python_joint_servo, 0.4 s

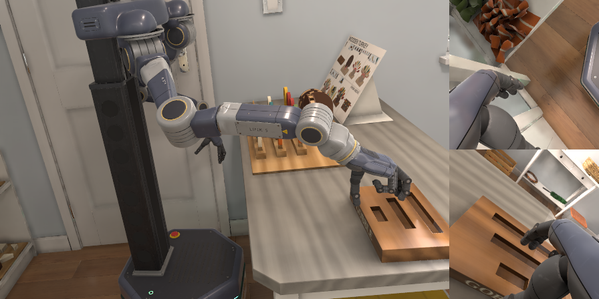R joints 55 68 -68 44 79 -47 -28, 656 -480 832, 13 1 -99, 99 9 13, 77, tips 15 0 125, 23 91 125, 6 93 125, -10 40 66, -21 39 60. L joints -5 -44 36 94 38 -50 -44, 92 359 563, -42 0 -91, -91 0 42, 96, tips 15 12 123, 21 -106 124, 4 -106 125, -13 -107 122, -28 -104 102. Torso joints 519. Base. Camera 470 -1275 1310, -17 90 -40, 99 13 -11
right.servo_j([0.960, 1.193, -1.192, 0.763, 1.385, -0.825, -0.496])
right.gripper.move(0.077)
right.move_thumb(0.015, 0.000, 0.125)
right.move_index(0.023, 0.091, 0.125)
right.move_middle(0.006, 0.093, 0.125)
right.move_ring(-0.010, 0.040, 0.066)
right.move_little(-0.021, 0.039, 0.060)
left.servo_j([-0.087, -0.772, 0.629, 1.644, 0.667, -0.874, -0.761])
left.gripper.move(0.096)
left.move_thumb(0.015, 0.012, 0.123)
left.move_index(0.021, -0.106, 0.124)
left.move_middle(0.004, -0.106, 0.125)
left.move_ring(-0.013, -0.107, 0.122)
left.move_little(-0.028, -0.104, 0.102)
torso.move(0.519)
base.move(0.000, 0.000, 0.000)

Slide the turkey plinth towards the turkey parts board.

right.servo_j([0.941, 1.173, -1.166, 0.698, 1.413, -0.803, -0.574])
right.gripper.move(0.068)
right.move_thumb(0.015, 0.005, 0.125)
right.move_index(0.023, 0.089, 0.125)
right.move_middle(0.006, 0.090, 0.125)
right.move_little(-0.021, 0.039, 0.059)
